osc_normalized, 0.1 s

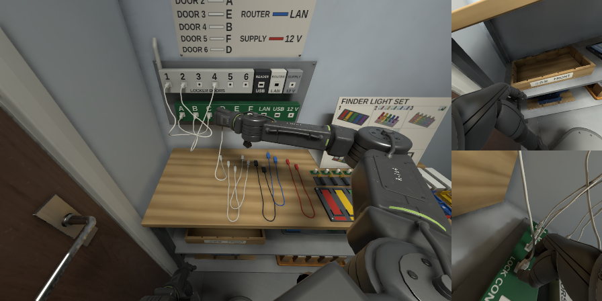R 652 -256 1032, 89 -41 -21, 42 91 0, 4, tips 13 28 104, 13 51 106, 6 37 53, -8 36 47, -18 35 43. L 266 16 661, -24 -32 -92, -97 13 20, 81, tips 13 10 103, 18 -89 104, 3 -90 105, -11 -90 102, -24 -88 86. Base. Head -24 40. Camera 131 -37 1326, 70 -31 -65, -41 -91 0

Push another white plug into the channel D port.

[-0.060, 0.013, 0.058, 0.000, 0.000, 0.000, 0.72, -0.001, -0.028, -0.001, -0.007, 0.034, -0.007, 0.005, 0.000, 0.016, 0.001, -0.014, 0.015, -0.002, 0.000, 0.006, 0.000, 0.000, 0.000, 0.000, 0.000, 0.000, -1.00, 0.000, 0.000, 0.000, 0.000, 0.000, 0.000, 0.000, 0.000, 0.000, 0.000, 0.000, 0.000, 0.000, 0.000, 0.000, 0.000, 0.000, 0.000, 0.000, 0.000]
